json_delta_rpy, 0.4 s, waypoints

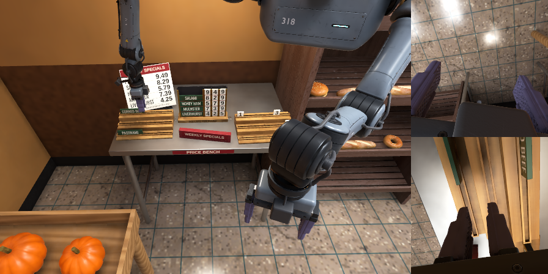R 28 -674 152, 0 0 -100, -93 -36 0, 22. L 568 -3 392, 0 0 -100, 0 -100 0, 94. Base. Camera 852 -40 857, -69 -26 -68, -34 94 -2

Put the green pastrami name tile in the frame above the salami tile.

{"right": {"position": {"x": 64.8, "y": -70.0, "z": -77.8}, "rotation": {"roll": -0.1, "pitch": 0.0, "yaw": 0.8}}, "left": {"position": {"x": 0.0, "y": 0.1, "z": 0.0}}, "base": {"forward": 0.2, "left": 0.2, "turn_left": 0.0}}
